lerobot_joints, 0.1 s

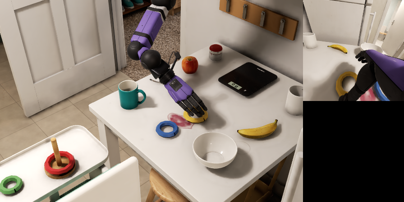R joints 147 -33 103 -73 -35 19, 94 -236 77, 53 -9 -84, -4 -100 8, 93, tips 15 -20 117, 22 113 113, 4 114 117, -12 115 114, -28 110 92. Torso joints 559. Base. Camera -572 -1203 1001, 35 71 -62, 88 -46 -3
{"j1.pos": 146.7, "j2.pos": -32.6, "j3.pos": 103.2, "j4.pos": -72.9, "j5.pos": -35.2, "j6.pos": 18.6, "grip.pos": 100, "thumb_x.pos": 15.2, "thumb_y.pos": -19.7, "thumb_z.pos": 117.1, "index_x.pos": 21.7, "index_y.pos": 113.2, "index_z.pos": 113.3, "middle_x.pos": 4.3, "middle_y.pos": 114.2, "middle_z.pos": 117.1, "ring_x.pos": -12.0, "ring_y.pos": 114.9, "ring_z.pos": 113.8, "little_x.pos": -28.3, "little_y.pos": 110.0, "little_z.pos": 92.3, "t1.pos": 558.7, "forward.pos": 0.0, "left.pos": 0.0, "turn_left.pos": 0.0}

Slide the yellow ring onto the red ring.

{"j1.pos": 146.8, "j2.pos": -32.5, "j3.pos": 102.3, "j4.pos": -72.3, "j5.pos": -35.1, "j6.pos": 17.5, "grip.pos": 100, "thumb_x.pos": 15.3, "thumb_y.pos": -19.8, "thumb_z.pos": 117.1, "index_x.pos": 21.6, "index_y.pos": 113.3, "index_z.pos": 113.3, "middle_x.pos": 4.3, "middle_y.pos": 114.2, "middle_z.pos": 117.1, "ring_x.pos": -12.0, "ring_y.pos": 115.4, "ring_z.pos": 113.2, "little_x.pos": -28.3, "little_y.pos": 109.4, "little_z.pos": 93.1, "t1.pos": 558.7, "forward.pos": 0.0, "left.pos": 0.0, "turn_left.pos": 0.0}
